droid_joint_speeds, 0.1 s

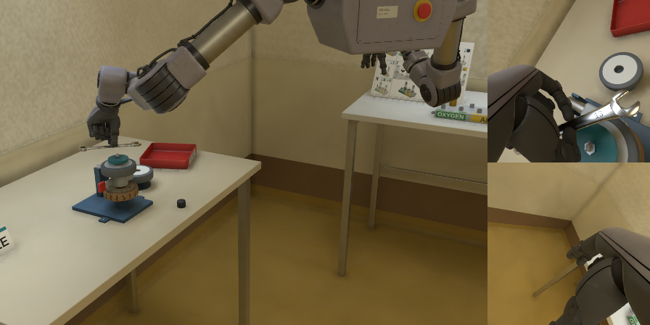R joints 15 17 115 15 -92 7, 522 -339 325, 0 0 -100, 100 0 0, 96, tips 15 -12 123, 26 105 124, 5 106 125, -16 106 122, -40 102 103. L joints -10 53 93 41 -56 20, 413 578 185, -16 0 -99, -96 -24 16, 2, tips 15 -33 108, 22 -55 109, 5 -45 64, -12 -42 58, -28 -39 52. Torso joints 653. Base. Camera -1124 726 737, 88 -31 -37, -34 -94 0

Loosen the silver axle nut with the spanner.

[-0.01, 0.01, 0.00, 0.00, 0.00, 0.00, 0.00, 0.000, 0.000, 0.000, 0.000, 0.000, 0.000, 0.000, 0.000, 0.000, 0.000, 0.000, 0.000, 0.000, 0.000, 0.000, -0.21, 0.38, -0.39, 0.65, 0.46, -0.54, 1.00, 0.000, 0.000, 0.000, 0.000, 0.000, 0.000, 0.000, 0.000, 0.000, 0.000, 0.000, 0.000, 0.000, 0.000, 0.000, 0.000, 0.000, 0.000, 0.00]
